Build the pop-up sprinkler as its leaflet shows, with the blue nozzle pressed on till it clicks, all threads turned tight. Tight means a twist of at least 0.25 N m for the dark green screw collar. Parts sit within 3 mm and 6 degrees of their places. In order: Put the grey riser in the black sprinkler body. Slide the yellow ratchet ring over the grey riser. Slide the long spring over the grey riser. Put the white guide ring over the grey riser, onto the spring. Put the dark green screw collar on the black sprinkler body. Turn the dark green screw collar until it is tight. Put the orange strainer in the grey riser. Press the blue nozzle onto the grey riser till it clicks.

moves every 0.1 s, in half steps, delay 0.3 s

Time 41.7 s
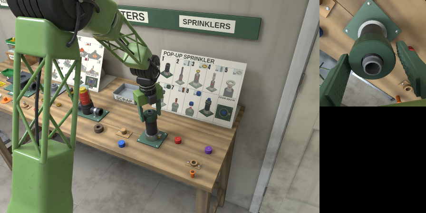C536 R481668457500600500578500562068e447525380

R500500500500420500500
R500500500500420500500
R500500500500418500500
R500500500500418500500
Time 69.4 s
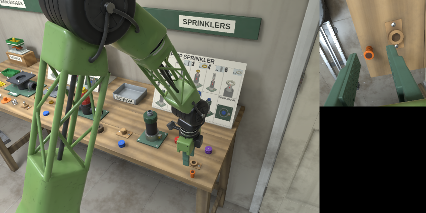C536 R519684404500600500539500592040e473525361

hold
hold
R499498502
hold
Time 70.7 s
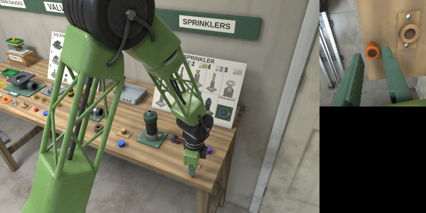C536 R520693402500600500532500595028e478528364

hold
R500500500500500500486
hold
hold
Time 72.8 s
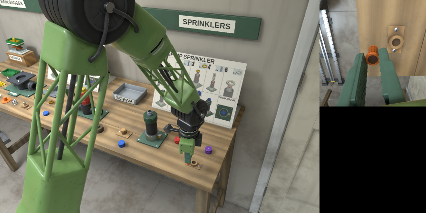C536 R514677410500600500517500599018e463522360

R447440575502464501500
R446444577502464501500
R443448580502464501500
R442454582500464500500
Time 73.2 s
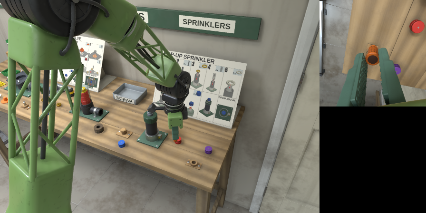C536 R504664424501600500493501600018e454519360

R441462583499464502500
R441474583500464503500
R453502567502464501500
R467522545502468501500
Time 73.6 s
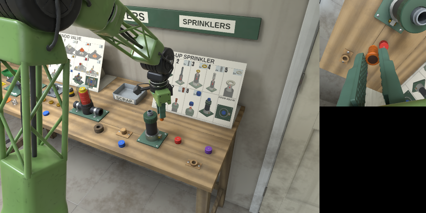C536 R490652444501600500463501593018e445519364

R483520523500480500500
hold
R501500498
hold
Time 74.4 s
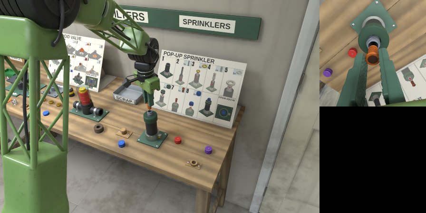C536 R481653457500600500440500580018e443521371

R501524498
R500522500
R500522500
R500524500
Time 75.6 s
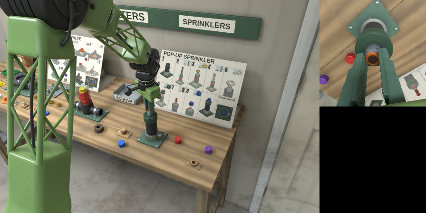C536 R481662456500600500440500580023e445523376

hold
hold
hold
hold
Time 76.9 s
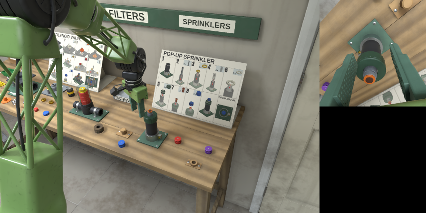C536 R465663452500600500440500580049e437521373

R448580486
R461570489
R478556493
R490530497
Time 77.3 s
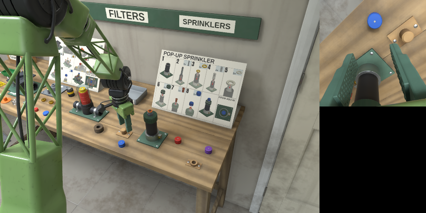C536 R453677449500600500440500580049e434523380

hold
hold
R500500500
R500504500500500500488
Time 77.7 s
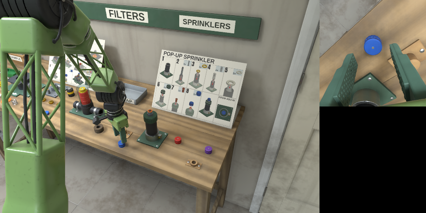C536 R447689447500600500440500580049e434527389

R500516500
R502530501
R500538500
R501536498
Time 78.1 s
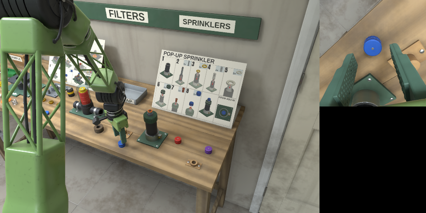C536 R447690447500600500440500580046e434528390

R501530498
R500524500
hold
R500504500
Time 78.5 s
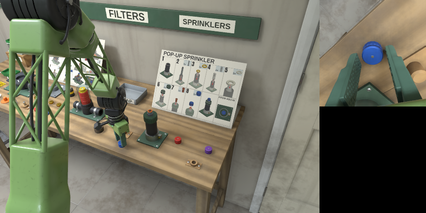C536 R447698447500600500440500580037e436532396

R500500500502500501482
hold
R500498500500500500500
R500500500
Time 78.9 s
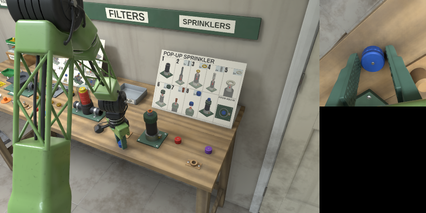C536 R447700447500600500440500580037e436533398

hold
hold
hold
hold
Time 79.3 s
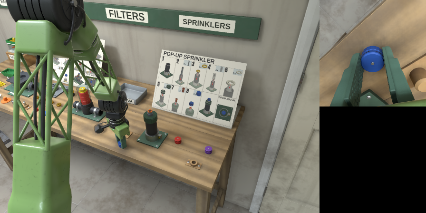C536 R447700447500600500440500580029e436533398

R502468501
R506434502
R516408502
R528404509
R543400512
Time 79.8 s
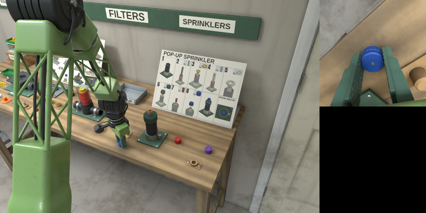C536 R447695448500600500440500580028e435529392

R554404515
R564414518
R572422521
R581432525
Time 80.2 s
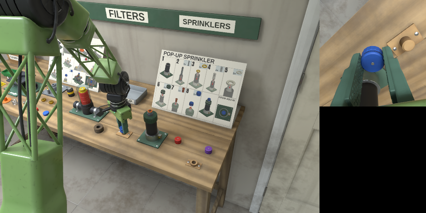C536 R455674449500600500440499580028e435522376

R585446526
R575476520
R555504516
R530512510
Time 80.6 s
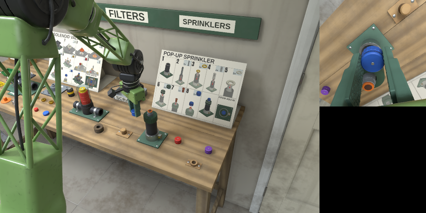C536 R469659453499600500440499580028e439520371

hold
hold
hold
R500508500
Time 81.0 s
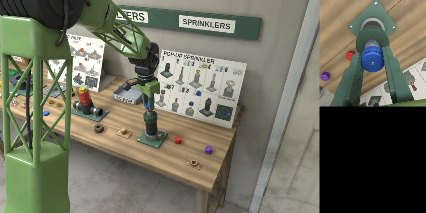C536 R481657457500600500440500580028e444522374

R501516498
R501520498
R500518500
R500516500
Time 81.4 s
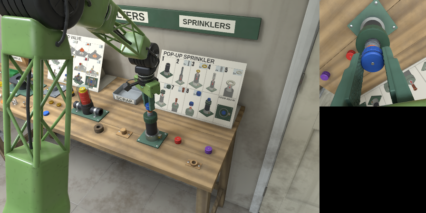C536 R481658457500600500440500580028e445523375

R500516500
R500516500
R500522500
R500524500
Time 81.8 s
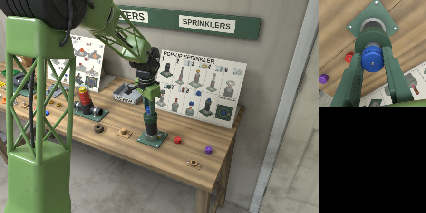C536 R481661457500600500440500580028e445523376

R500524500
hold
hold
R500510500
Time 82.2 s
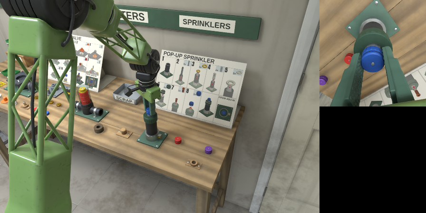C536 R481663457500600501440500580028e446524377

R500500500
R500494500
R497490500
hold
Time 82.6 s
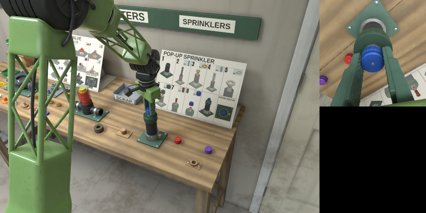C536 R481663457500600500440500580028e446524377

R500496500
hold
hold
R500502500
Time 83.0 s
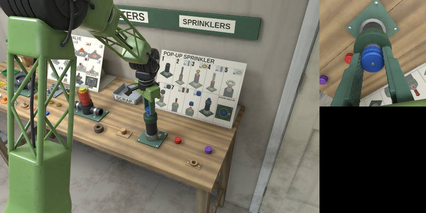C536 R481662457500600500440500580028e445524377

R500506500500500500515
R500506500
hold
hold
hold
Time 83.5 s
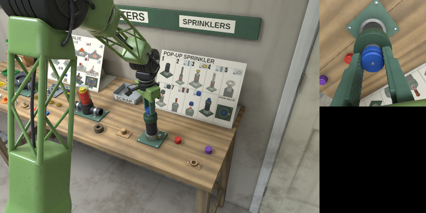C536 R481663457500600500440500580037e446524377

hold
R500472500
R500440497
R492416484
R486410472
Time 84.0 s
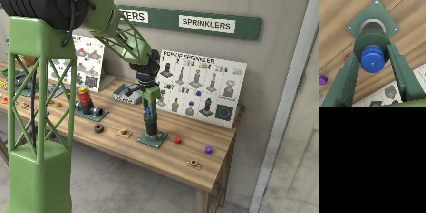C536 R481661457500600500440500580044e445523376

R477414451
R473428435
R474450438
R478468449
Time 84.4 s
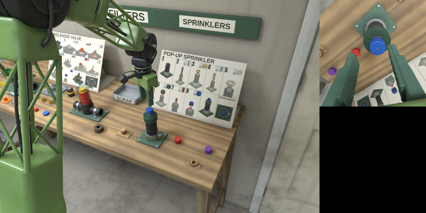C536 R478642451500600500440500580044e439517361

R489486472
R496496489
hold
hold
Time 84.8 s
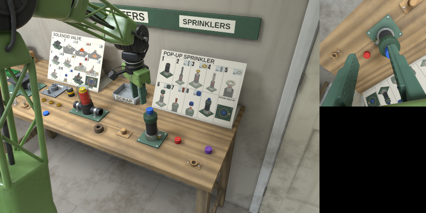C536 R473634440500600501440500580044e433513348

hold
hold
hold
hold
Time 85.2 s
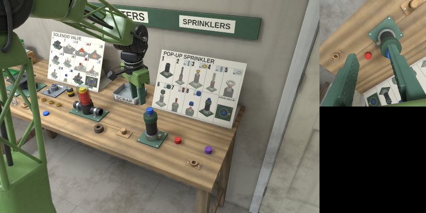C536 R473635440500600500440500580044e433513348

hold
hold
hold
hold
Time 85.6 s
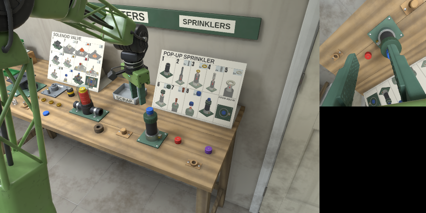C536 R473635440500600500440500580044e433513349

hold
hold
hold
hold
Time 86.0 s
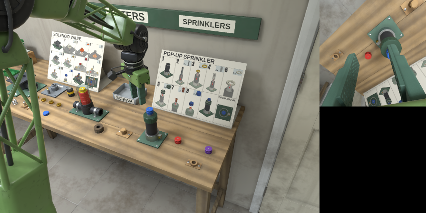C536 R473635440500600500440500580044e433513349

done
